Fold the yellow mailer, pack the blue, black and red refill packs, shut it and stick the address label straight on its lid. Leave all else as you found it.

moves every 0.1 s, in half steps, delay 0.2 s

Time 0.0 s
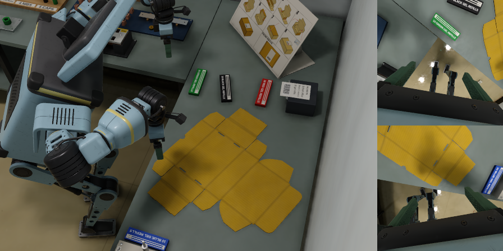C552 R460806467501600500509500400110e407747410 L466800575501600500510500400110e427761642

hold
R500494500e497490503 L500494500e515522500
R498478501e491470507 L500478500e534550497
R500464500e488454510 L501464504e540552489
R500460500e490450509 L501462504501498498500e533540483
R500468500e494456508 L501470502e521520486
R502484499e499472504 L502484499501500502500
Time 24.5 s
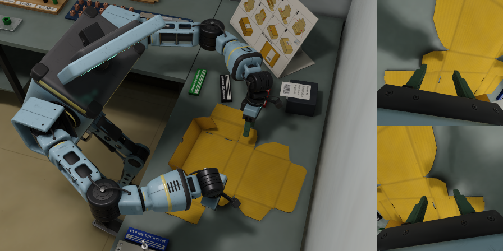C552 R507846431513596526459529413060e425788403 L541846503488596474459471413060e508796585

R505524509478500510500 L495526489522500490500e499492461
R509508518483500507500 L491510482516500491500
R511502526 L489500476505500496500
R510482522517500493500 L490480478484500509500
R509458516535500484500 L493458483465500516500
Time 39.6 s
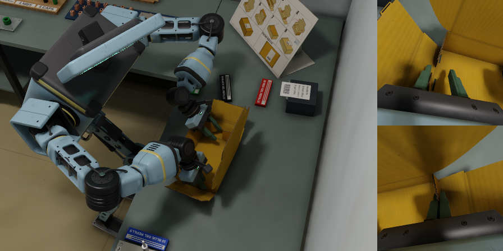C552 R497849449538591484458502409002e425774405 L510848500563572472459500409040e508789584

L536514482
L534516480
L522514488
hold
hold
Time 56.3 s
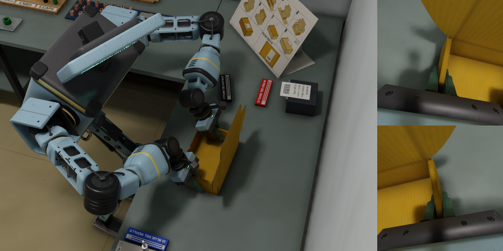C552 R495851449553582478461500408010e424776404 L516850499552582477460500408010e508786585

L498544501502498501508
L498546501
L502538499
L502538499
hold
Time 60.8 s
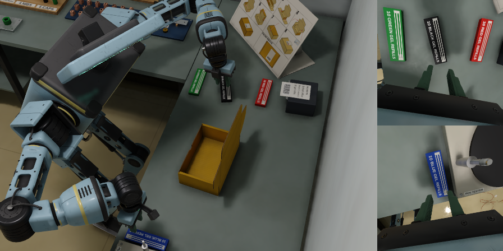C552 R441834406498600494466493406034e369775386 L520833557511599505595491469034e494783630

L508512543493460512500
L502504514
hold
L500500500500500500500
L500500500
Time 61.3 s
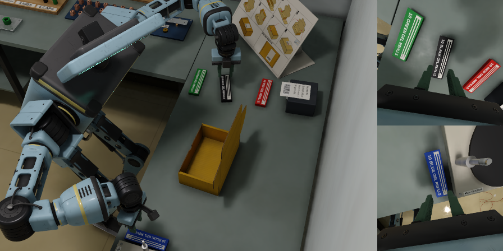C552 R441834405498600493466493406034e369775386 L522835567500600500600500500034e488785637

hold
R502506499500500500528
R504518499
R504530499
R502542499
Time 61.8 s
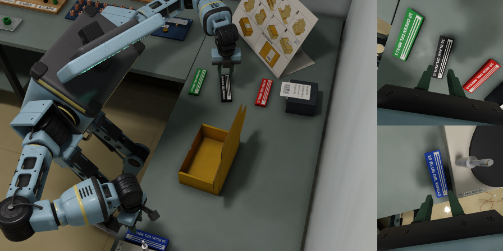C552 R441836405498600493466493406050e369775386 L522835567500600500600500501034e488785637

R500548500
R498550501
R498546501
R500542500
R502534499
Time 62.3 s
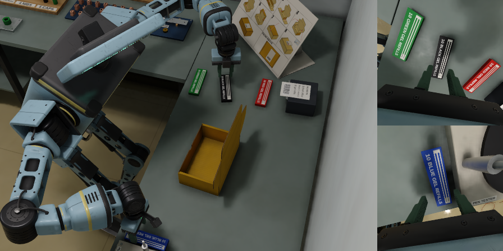C552 R441849405498600493466493406062e371779385 L522835567500600500600500501034e488785637

R500528500
R500518500
hold
hold
hold
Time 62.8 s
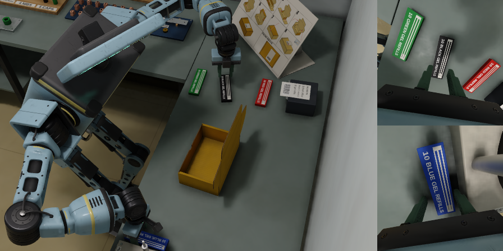C552 R442855405498600493466493406062e372781385 L522835567500600500600500501034e488785637

hold
hold
R499500498
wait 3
R500500500500500500478
hold
hold
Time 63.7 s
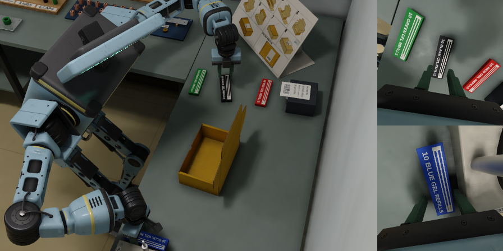C552 R442855405498600493466493406059e372781385 L522835567500600500600500501034e488785637

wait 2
R500500500500500500495
R500498500
hold
R502488499
R502472499e496488501
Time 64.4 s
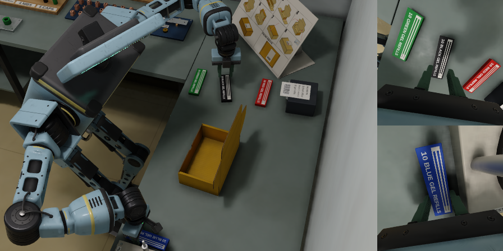C552 R442855405498600493466493406044e372781385 L522835567500600500600500501034e488785637

R500452500e492482502
R500434500e490480503
R516432520500514500500e518476503
R546440560499536498500e564462507
R568452587499552498500e597452514
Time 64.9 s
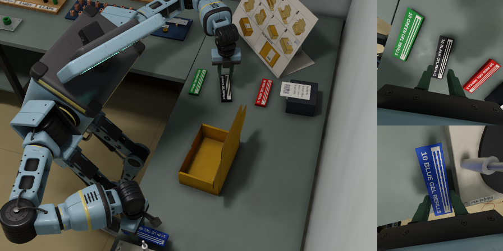C552 R443841407498600494462493408044e372776385 L522835567500600500600500501034e488785637

R576458595501558498500e606454522
R574464596501560498500e607456533
R575476597501560498500e606466539
R577488599501560498500e607472549
R580496600501562496500e605476558
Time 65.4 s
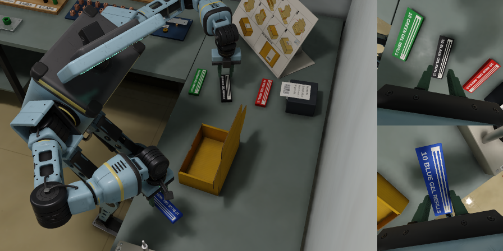C552 R462830432497600495420495440044e400764393 L522835567500600500600500501034e488785637

R580500600501562496500e601484565
R580502600503562495500e595490571
R577502599501562496500e589490579
R580502600501562496500e584494587
R580504600501562496500e578500593
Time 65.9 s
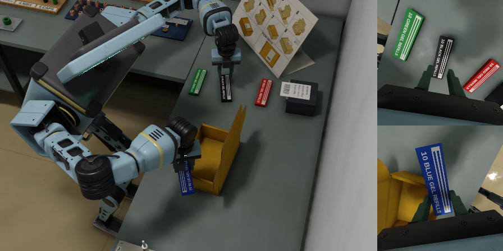C552 R484830461498600498400498495044e428760412 L522835567500600500600500501034e488785637

R579506598501562496500e571506597
R561504576501548496500
R529500536501522498500
hold
hold
